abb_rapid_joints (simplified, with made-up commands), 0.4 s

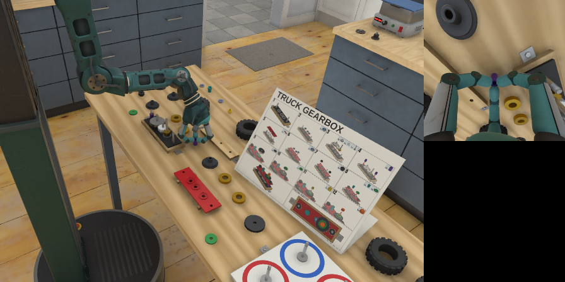R joints -3 -3 88 -36 -64 -116, 400 -44 17, 0 0 -100, -62 78 0, 10, tips 0 -14 136, 12 7 136, -11 6 136. Torso joints 811. Base. Camera 35 -993 836, 32 71 -63, 93 -37 5
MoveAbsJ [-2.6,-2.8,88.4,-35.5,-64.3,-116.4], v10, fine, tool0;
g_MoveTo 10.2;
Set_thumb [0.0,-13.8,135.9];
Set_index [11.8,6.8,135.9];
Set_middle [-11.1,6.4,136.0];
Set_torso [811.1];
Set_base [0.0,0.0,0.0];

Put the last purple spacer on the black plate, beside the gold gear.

MoveAbsJ [-3.2,-4.3,95.0,-35.1,-70.1,-117.2], v80, fine, tool0;
g_MoveTo 0.0;
Set_thumb [0.0,-7.6,131.8];
Set_index [3.8,1.8,130.1];
Set_middle [-4.1,1.4,130.0];
